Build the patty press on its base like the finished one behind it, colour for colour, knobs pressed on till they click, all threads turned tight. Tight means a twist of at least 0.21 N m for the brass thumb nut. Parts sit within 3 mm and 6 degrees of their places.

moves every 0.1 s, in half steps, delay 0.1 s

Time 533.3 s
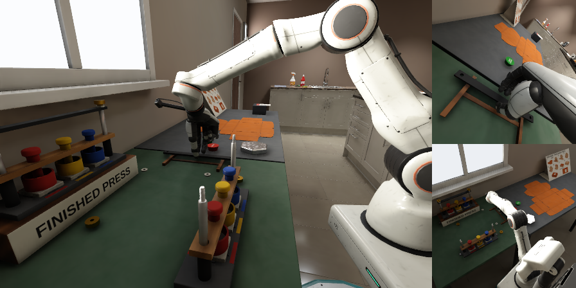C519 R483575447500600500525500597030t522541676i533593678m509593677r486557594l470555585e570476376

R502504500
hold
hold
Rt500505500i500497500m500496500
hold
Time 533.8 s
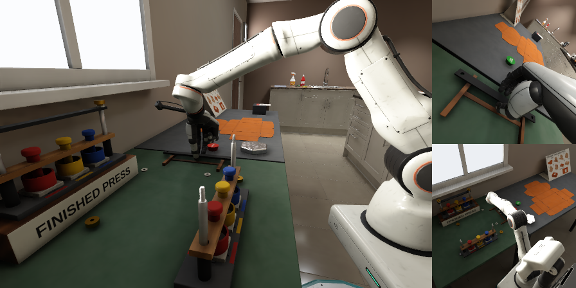C519 R482576447500600500525500597030t522541676i533593678m509593677r486557594l470555585e570477376

Ri500496500m500496500
Rt500504500i500496500m500496500
Rt500504500m500496500
Rt499500500i500496500m500496500
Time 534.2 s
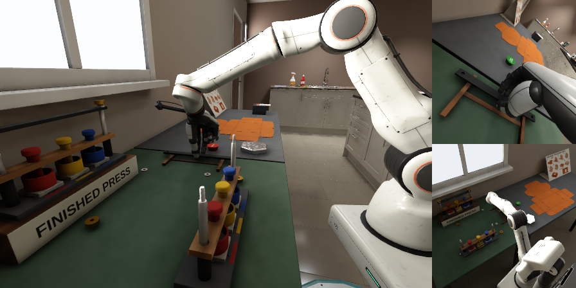C519 R482576447500600500525500597020t522546677i533588678m509588678r486557594l470555585e570477376

Rt500503499i500499500m500499500
Rt501510497i499497499m500496498r500500497l501500497
Rt502519494i499494498m500494497r500500496l501501496
Rt501520494i499492497m500492496r500500496
Ri499491497m500491496r500500496l501501496
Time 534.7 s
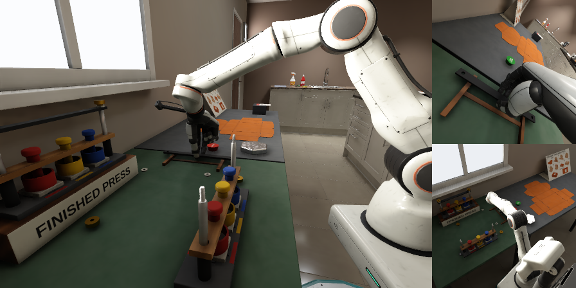C519 R482576447500600500525500597017t522548676i533587678m509586678r486557591l470556582e570477376

Rr500500496
Rr500501496l501501497
Rr500501496l500501497
hold
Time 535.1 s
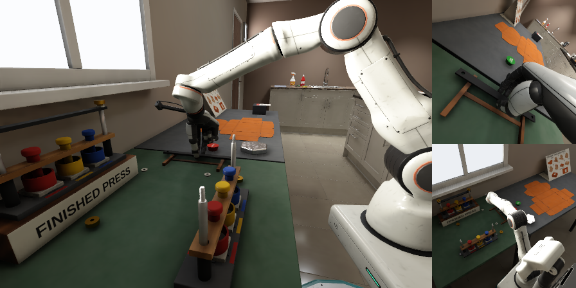C519 R482576447500600500525500597017t522548676i534586678m509586677r486557586l470557578e570477376

R502496500r500501496l500501497
R502490500
R502478496500498500500r499501497l500501497
R503464490500494500500
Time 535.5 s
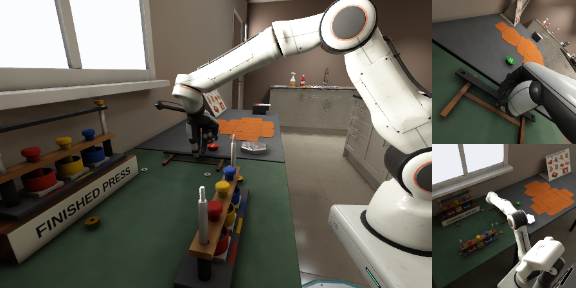C519 R482576447500600500525500597017t522548676i534586678m509586677r486558583l470558575e570477376

R507444478500484500500r499502498l500501498
R510426463500472500500
R513414451500462500500
R514406439500454500500
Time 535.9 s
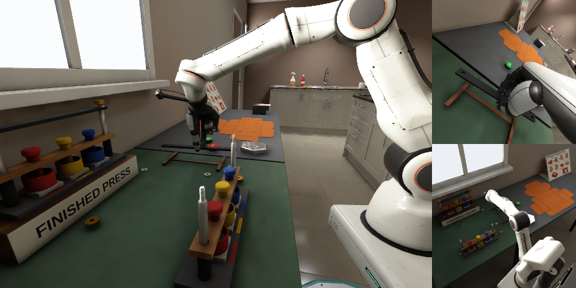C519 R483564443500600501513500599017t522548676i534586678m509586677r485560580l469560572e577471372

R514402435500452500500
R516400435500450500500
R516406433498450500500
R518414429498452500500
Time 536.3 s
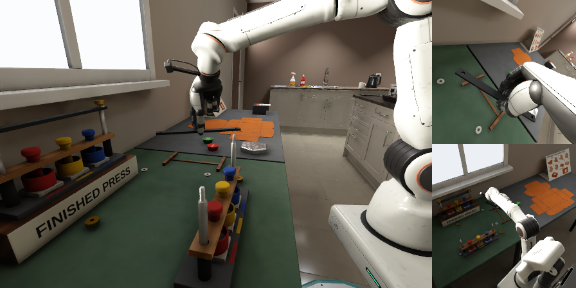C519 R486543429500600502476498597017t522548676i534586678m509586677r485560580l469560572e596463364

R519432423498452500500
R521452411498452500500
R522474398498454500500
R523490390498456500500
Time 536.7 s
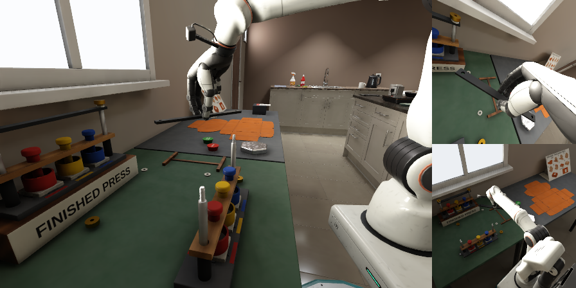C519 R490528412500600502443498582017t522548676i534586678m509586677r485560580l469560572e613460358

R525498386496456498500
R525500384496456498500
R525500384496456500500
R525500384496456500500
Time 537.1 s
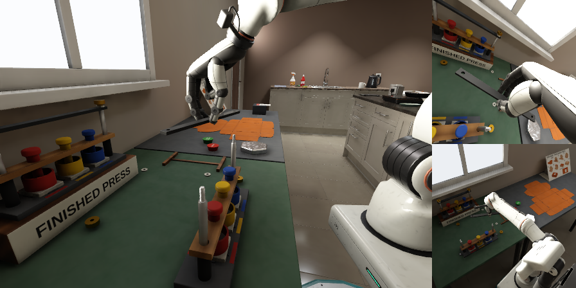C519 R495527387500600502419498558017t522548676i534586678m509586677r485560580l469560572e628461355

R525500386496460498500
R525500386496466498500
R522502398496476500500
R519504417496486500500
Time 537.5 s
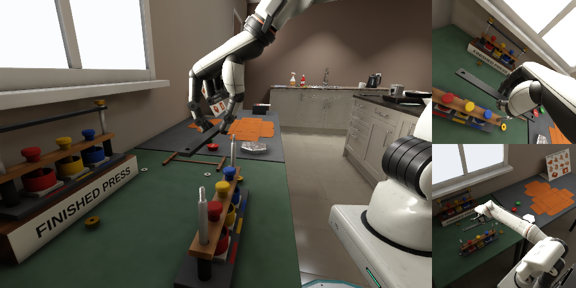C519 R500527362499600503405498532017t522548676i534586678m509586677r485560580l469560572e637463358

R512508441496494498500
R506510468
R501512488
R500512498
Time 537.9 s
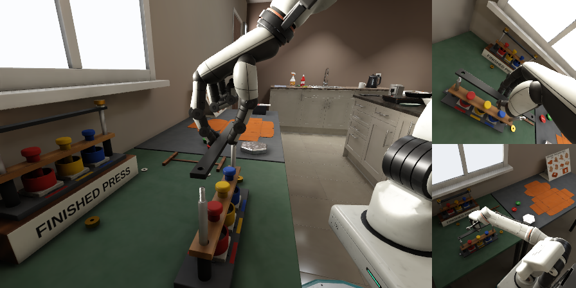C519 R503528349499600502403498525017t522548676i534586678m509586677r485560580l469560572e639463361

R500510500
R500504500498500500500t502518494m499491496r500501499
R500500502
R500500502
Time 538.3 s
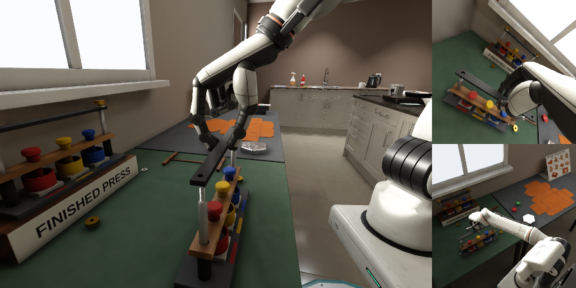C519 R503530347499600501403499525017t522548676i534586678m509586677r485560580l469560572e639463361

hold
hold
hold
hold
hold
R500500502
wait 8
R502500502
R504502502500498502500
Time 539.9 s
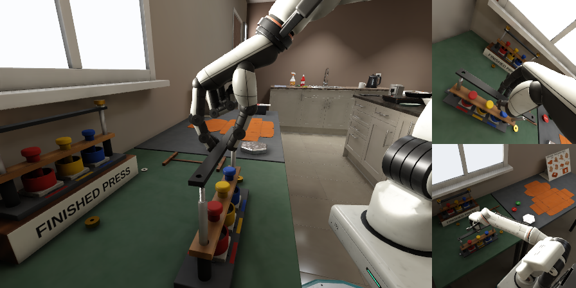C519 R503531348499600500403499525016t522548676i534586678m509586677r486561579l469560572e639463360

R504506502500498504500
R504508502500498506500
R502510502
R502508502
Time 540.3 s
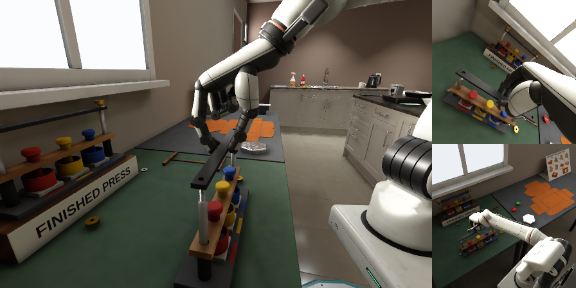C519 R504532348497600501403497524016t522548676i534586678m509586677r486561579l469560572e641464361

R500508502
R500506500
R500506500
hold
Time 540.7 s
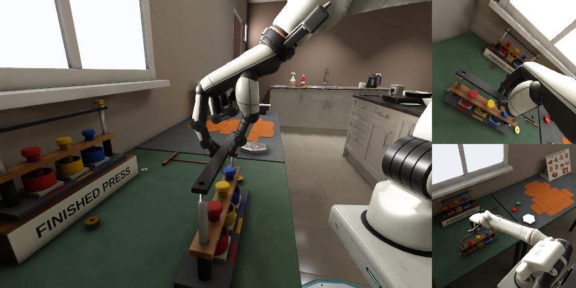C519 R504534348496600501403496524016t522548676i534586678m509586677r486561579l469560572e641464361

hold
hold
R500502502
R500504502
R502508502
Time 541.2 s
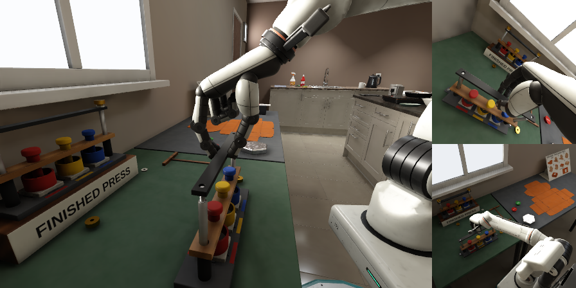C519 R503534348496600501403496524016t522548676i534586678m509586677r486561579l469560572e641464361

R502512500
R500514500
R500512502
R500508502
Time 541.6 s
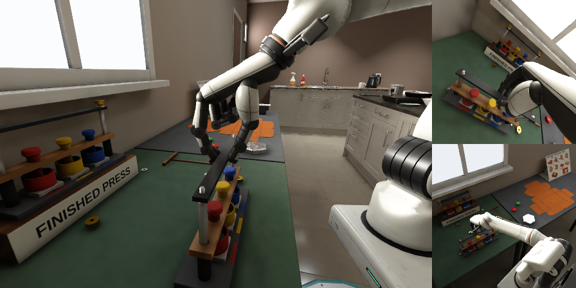C519 R504537348496600501403496524016t522548676i534586678m509586677r486561579l469560572e641463361

R502506502
hold
hold
R500500500
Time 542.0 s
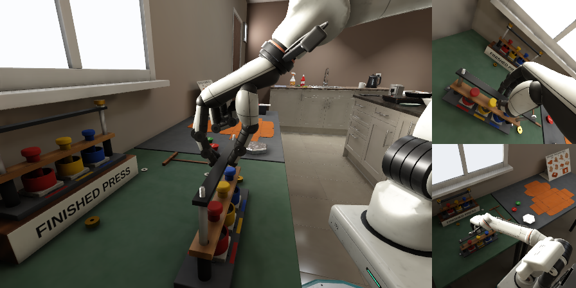C519 R504539348496600501403496524016t522548676i534586678m509586677r486561579l469560572e641463361

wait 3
Rt501509498i499495499m500495498
Rt500499500i500499500m500499500
Ri500501500m500501500
Rt500499500i500502500m500502500
Rt500499500i500503500m500502500
Rt500498500i500503500m500503500
Rt500496500i500503500m500503500
Rt500496500r500499502l500499502
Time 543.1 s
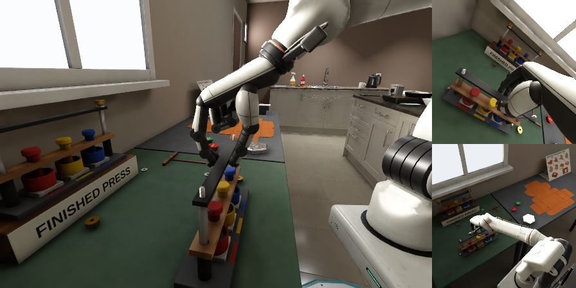C519 R504539348496600501403496524022t522546676i534589678m509589678r486561579l469560572e641463361

Rm500502500r500498506l501498505
Rt500498500r500498505l502496506
R500496502r500498508l500499505
R500490502i500501500r500500505l500500505
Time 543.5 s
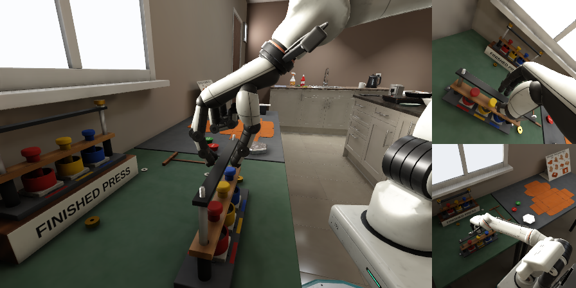C519 R504539348496600501403496524029t522542676i534592678m509592678r486559584l469557577e641463361

R500478500r500500505l500500504
R502466500r500500503
R500466502t500499500r500500503l501500502
R500476502r500500503l501500502
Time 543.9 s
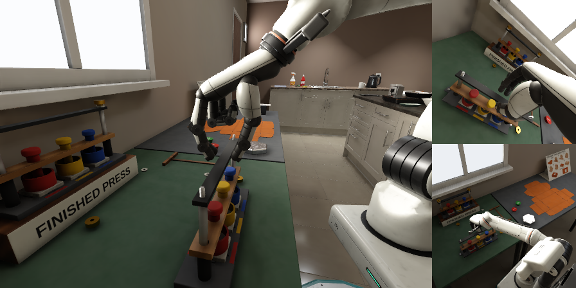C519 R504534348496600501403496524030t522541676i534593678m509592678r486558591l469556582e641464361

R500486500r500499502
Rl500499501
Rr500499501l500499501
hold
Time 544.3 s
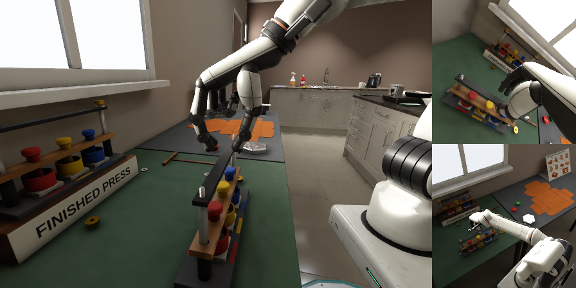C519 R504531348496600501403496524031t522540676i534593678m509592678r486557594l469556584e642464361

hold
Rt500498501i500503501
R500498502t499487503i498516504m499491495
Rt499469503i494532503m498471466
Rt500456500i494541500m499469441
Rt501463497i491538495m501482444
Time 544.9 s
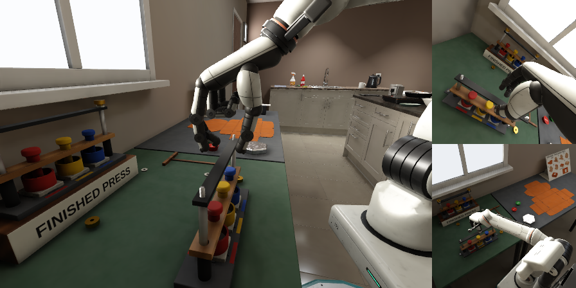C519 R504531348496600501403496524046t521527679i532609682m508579668r486557594l469555584e642464361

Rt501473495i493524494m501499465
Rm501501485
Rm500501493
hold
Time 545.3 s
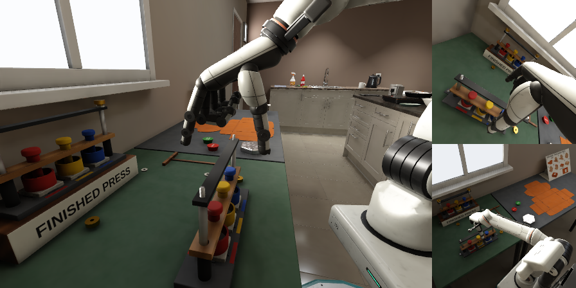C519 R504531348496600501403496524097t522487675i522647676m508562609r486557594l469555584e642464361

Rt500499500
hold
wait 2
R499500512500496500500t500509502i500489503
R496500526500494500500t500515501i500483502
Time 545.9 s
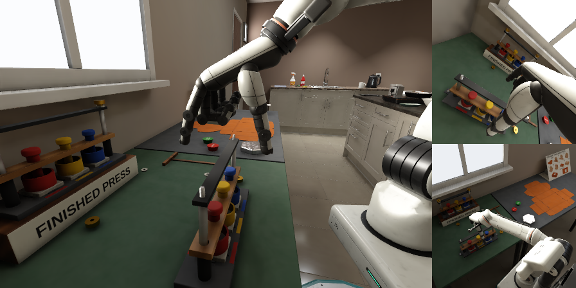C519 R504531348496600501403496524100t522484675i522648676m508562606r486557594l469555584e642464361

R491498553500490498500t500516501i500482502
R487498575502484498500t499512500i499488500
R484496591500480498500t499511500i499489500
R482494599500478498500t500513500i500489500
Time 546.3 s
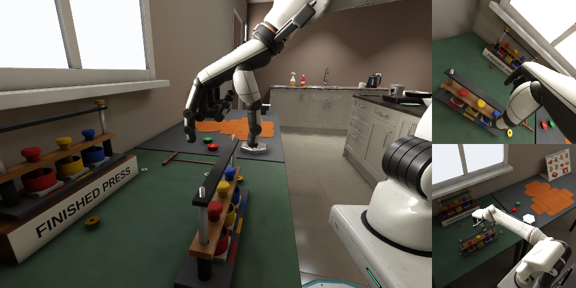C519 R502531359497600501401497515073t522501677i522629678m508562606r486557594l469555584e640463357

R481496607500476500500t500512500i500489500
R481502607500476500500t500511500i500489494
R482518601502478500500t500509497i500488488
R484538591502480500500t501510491i502488481
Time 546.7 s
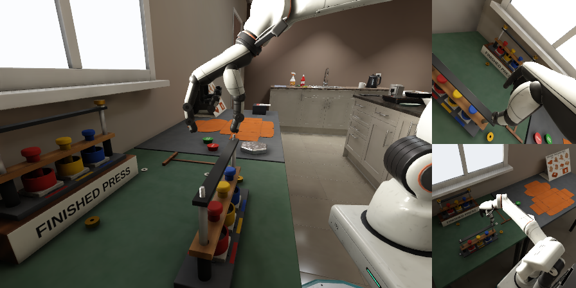C519 R498530381499600500400499498051t521515677i521614677m508562606r486557594l469555584e629461353

R489562575502484500500t501510484i502489484
R492580561502486500500t501507486i502490491
R493594551502488500500i501490497
R493600547502490500500t501506493i501494500
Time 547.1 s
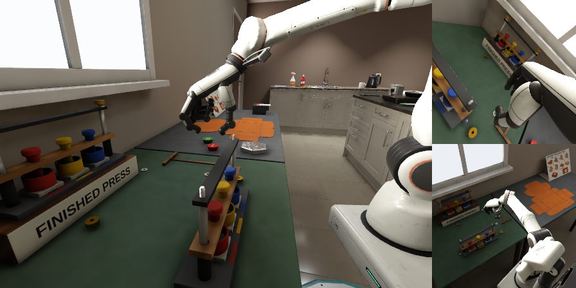C519 R495541397499600500401499485032t522528665i523600658m508562606r486557594l469555584e615460358

R495602542502490502500t502512495i501495500
R494602540502490502500
R496584534502492500500t501508498
R498568526502494500500t500497499i500498499
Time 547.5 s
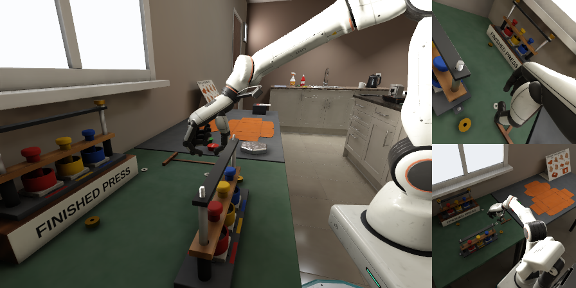C519 R493565409500600500403500476016t524539655i525592657m508562605r486557594l469555584e603462367

R499544514t499498499i500494498m500500498r500500498l501500499
R500526506t500501500i500499500m501500500r500500499l501500500
R500514502t500504499i500498499
R502508500t501504500i500502500m500500502r500500501l500500501
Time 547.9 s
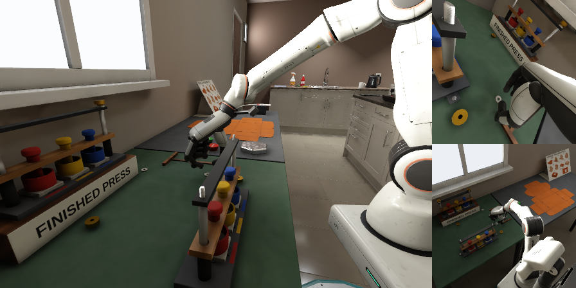C519 R492576413500600501404500473015t524538654i525589656m509562604r486557593l470555584e597464372

R502504500
R502502500t500501501i500502501
hold
hold
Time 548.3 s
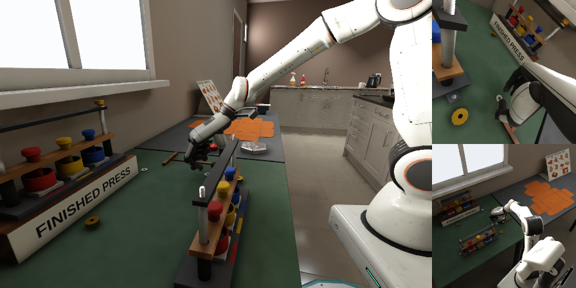C519 R492578413500600501404500473012t525543654i525590656m509562606r486557594l470555585e596464372

hold
hold
hold
R502498498
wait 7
R502502498
R502508498
R500514498
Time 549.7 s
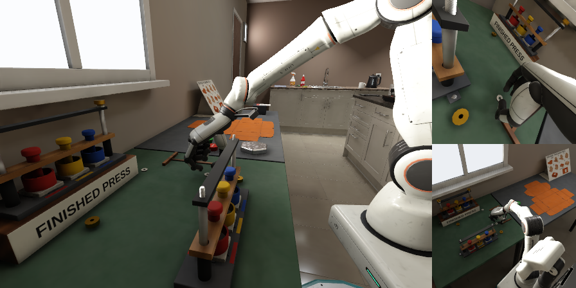C519 R492578413500600501404500473012t524543655i525591657m509562606r486557594l470555585e596464372

R500518500
R502516500
R502510500
hold
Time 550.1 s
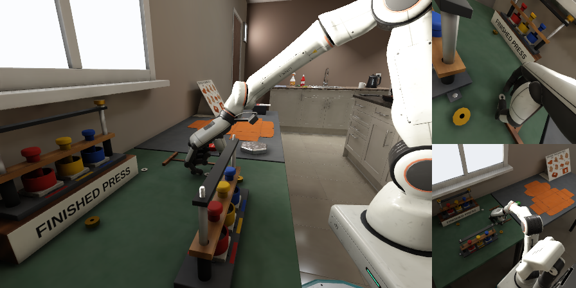C519 R492582413500600501404500473012t524543655i525591657m509562606r486557594l470555585e595465373

hold
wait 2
R502500500
R502502500
hold
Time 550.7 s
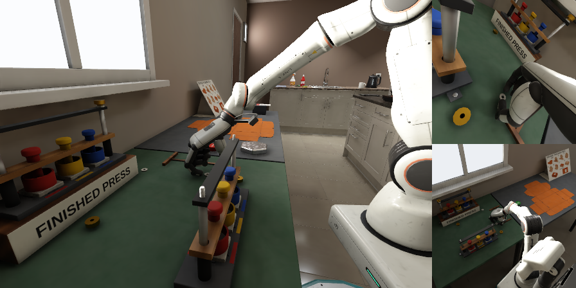C519 R492583413500600501404500473012t524543655i525591657m509562606r486557594l470555585e594465374

R500500500
R500500500
Rt500505500i500495500
R502500498
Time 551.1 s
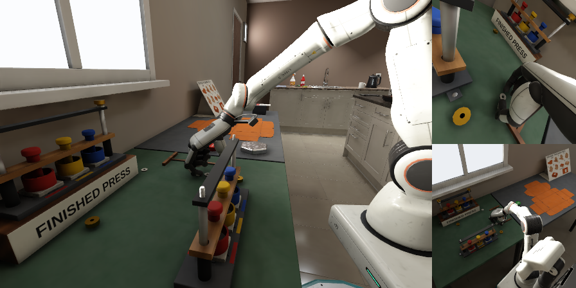C519 R492583413500600501404500473012t524543655i525591657m509562606r486557594l470555585e594465374

Rt500505500i500495500
Rt500503500i501495500
Ri501495500
Rt500502500i501495500
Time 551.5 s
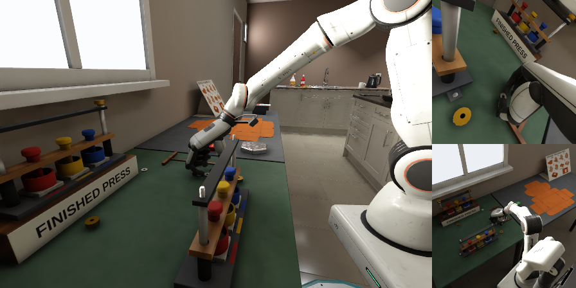C519 R492583412500600501404500473004t524548655i525585657m509562606r486557594l470555585e594465374

Rt500500499i500499499m500500499r500500499l500500499
Rt501503497i500498498m500500496r500500496l501501497
Rm500499495l501501496
Rt501505498i500496499m500500495r500500496l501501496
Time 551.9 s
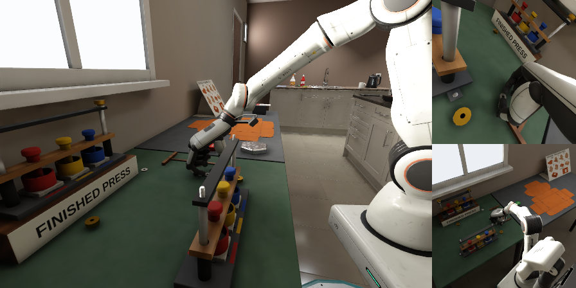C519 R492583412500600501404500473003t524547655i526583657m509562605r486557593l470555584e594465374

Rm500500495r500500496l501501496
Rt500504499m500500495r500500496
Rm500500496r500501496l500501497
R502496500m500500496r500501496l500500497
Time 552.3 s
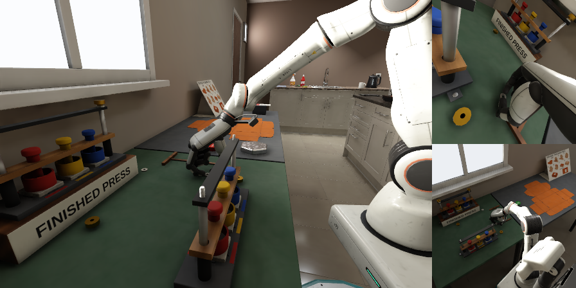C519 R492583412500600501404500473003t525547655i525583656m509561598r486557587l470557578e594465374

R502492500
R502480500t501505498m500501497r499501497l500501497
R502460498500498500500
R506436494
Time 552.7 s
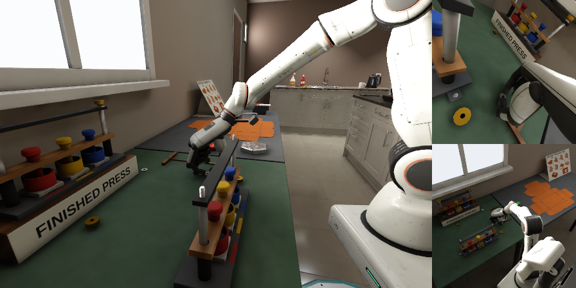C519 R492581412500600501404500473003t524548655i525583657m509562593r486558583l470557575e595465373

R509416487500496500500m500501499r500502499
R513398481500494500500
R515386479498494500500
R515384477498494498500
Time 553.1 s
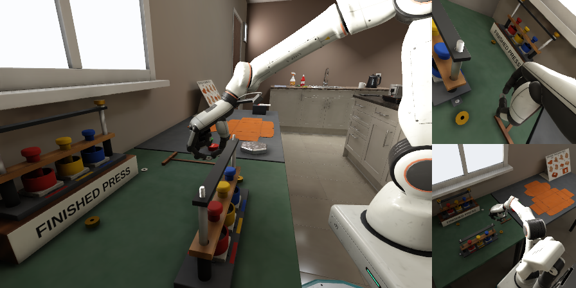C519 R494564410499600501404499471004t525548655i525583657m509563592r486559582l469558574e603462367

R515382477500494498500
R518392471500494498500
R525410458498492498500
R536434440498490498500
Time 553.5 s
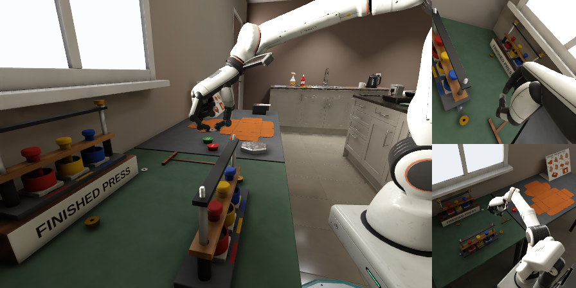C519 R497539405499600502406499467004t525548655i525583657m509563592r486560581l469558574e612460361

R547462425498490498500
R551482419498490498500
R546498427498490498500
R533506446
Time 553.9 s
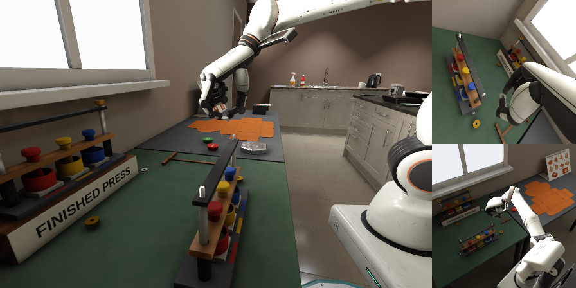C519 R505530392499600501408499461004t525548655i525583657m509563592r486560581l469558574e624461353

R520510469498496498500
R509512485
R502512496
R500508500
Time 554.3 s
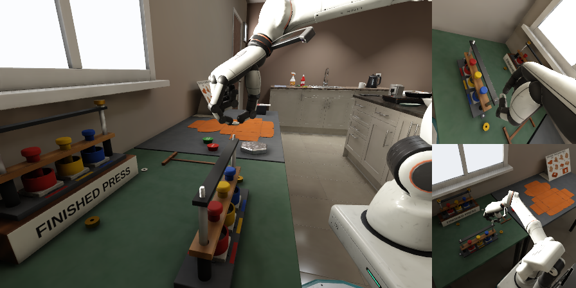C519 R512531381499600501410500457004t525548655i525583657m509563592r486560581l469558574e630461350

R500506502
hold
hold
hold
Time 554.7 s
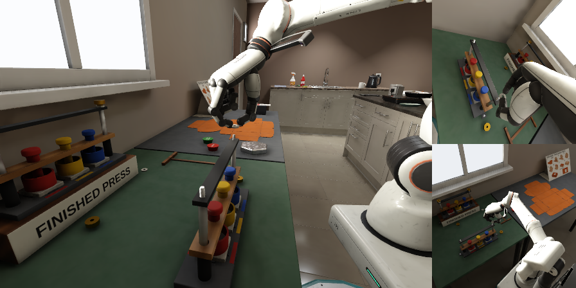C519 R511533381499600501410500457004t525548655i525583657m509563592r486560581l469558574e630461350

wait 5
R500504500
R500506498
R500512498
R500518498
R500520500
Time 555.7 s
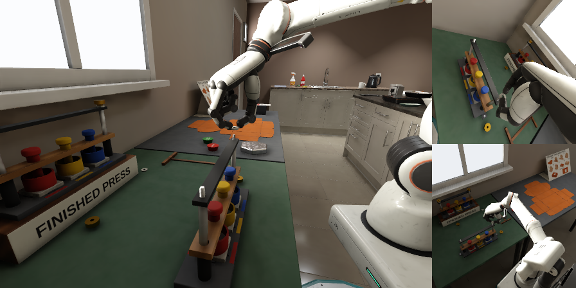C519 R511534381499600501410500457004t525548655i525583657m509563592r486560581l469558574e630461350

R500516500
R502514500
R502514500
R500512502
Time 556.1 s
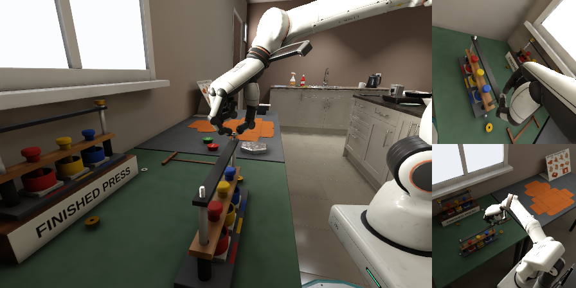C519 R511538381499600501410500457004t525548655i525583657m509563592r486560581l469558574e629461351

R500512500
R500510500
R502506500
Rt500504499i501495498
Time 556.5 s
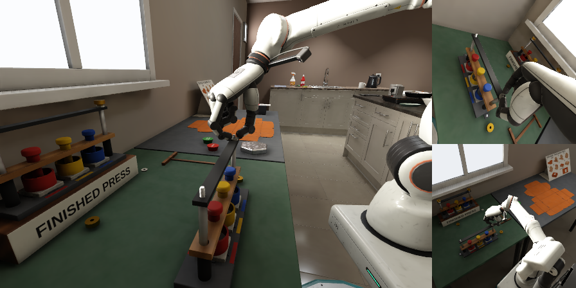C519 R511541381499600500410500457004t525548655i525583657m509563592r486560581l469558574e629461351

hold
hold
hold
R500502500t500502499i500498499
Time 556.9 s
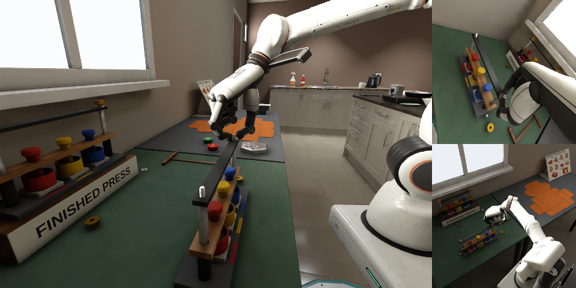C519 R511541381499600500410500457004t524547655i526583657m509563592r486560581l469558574e629461351

Rt501500500i499500500
Rt500499500i500501500
Rt500498500i500502500
Rt500497500i500503500
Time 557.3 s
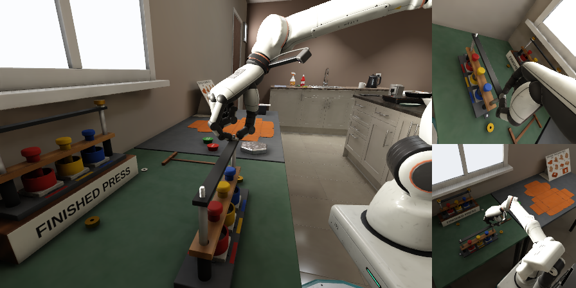C519 R511541381499600501410500457004t525547655i525583657m509563592r486560581l469558574e629461351

Rt500496500i500504500
Rt500495500i499508501m500499505r500498503l501498503
Ri499508501m500499508r500498506l500498505
Rt500498500i498507501m500500509r500499505
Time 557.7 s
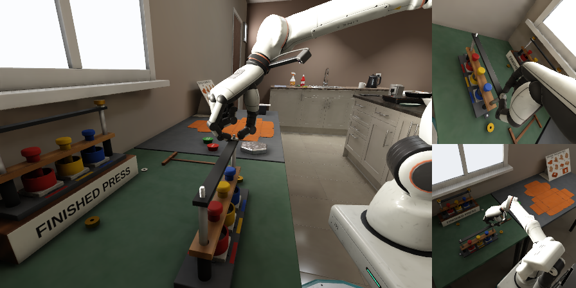C519 R511541381499600501410500457010t524543655i525587656m509563593r486559582l469558574e629461351

Ri499504500m500500508r500500503
R500496502m500500506r500500503l501500502
R500488502t500502500i500498500m500500503l501500502
R500478502i500497500m500500502r500500503l501500502
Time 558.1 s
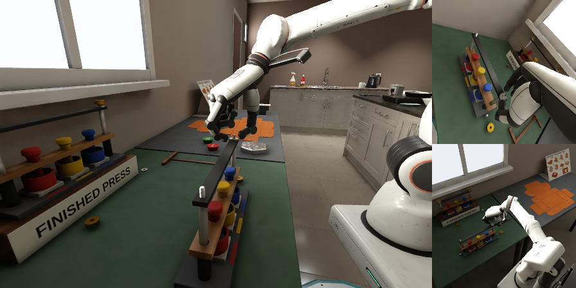C519 R511541381499600500410500457016t524541655i524594657m509562604r486558588l469556579e629461351

R496464502500504500500r500500503l500500502
R481458509500512500500r500500503l500500502
R457462523500522500500r500500503l500500502
R432476536500536500500r500499502l501500502
